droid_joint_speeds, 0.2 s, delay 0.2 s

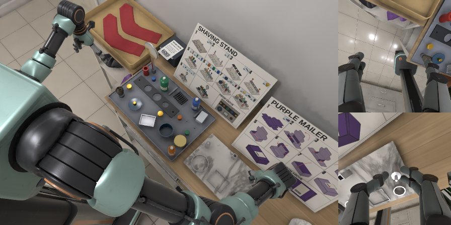R joints -2 49 52 56 -64 101, 321 -642 68, 0 0 -100, -67 -74 0, 25, tips 0 -21 145, 12 20 147, -12 20 146. L joints 14 -1 92 -1 -106 90, 491 230 189, 0 0 -100, 0 -100 0, 126, tips 0 75 145, 12 -74 147, -12 -74 147. Torso joints 918. Base. Camera 62 -400 1032, 36 20 -91, 47 -88 0

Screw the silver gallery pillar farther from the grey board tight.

[-0.03, 0.00, 0.02, 0.00, 0.02, -2.08, 0.80, 0.000, 0.000, 0.000, 0.000, 0.000, 0.000, 0.000, 0.000, 0.000, 0.00, 0.00, 0.00, 0.00, 0.00, 0.00, 0.00, 0.000, 0.000, 0.000, 0.000, 0.000, 0.000, 0.000, 0.000, 0.000, 0.000, 0.000, 0.000, 0.00]
